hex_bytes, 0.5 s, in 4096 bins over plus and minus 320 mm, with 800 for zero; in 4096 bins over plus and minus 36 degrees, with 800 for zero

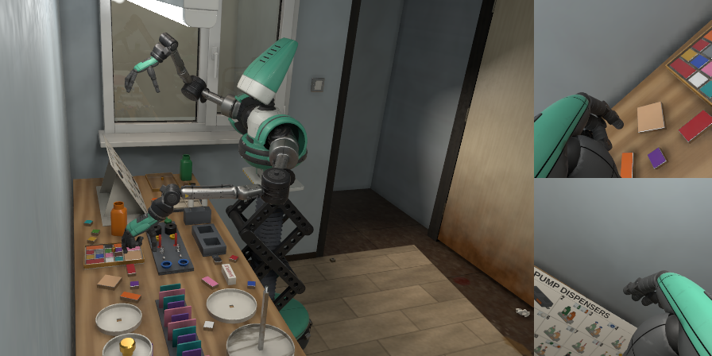R -477 411 1947, 0 100 0, -95 0 -33, 96, tips 15 -12 123, 21 106 124, 4 106 125, -13 107 122, -28 104 102. L -343 795 1327, 1 100 1, 97 -2 24, 52, tips 15 1 125, 15 -88 126, 6 -44 75, -10 -40 66, -21 -39 59. Base. Camera 933, 3 36 93, 100 -9 0

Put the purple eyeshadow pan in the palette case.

8008028008008008000008008008008008008008008008008008008008008008007E37BD92D8067F7801AB68007A77FF8038607FA7FD7FE7F37FF7FD7F77FF8007FA800800800
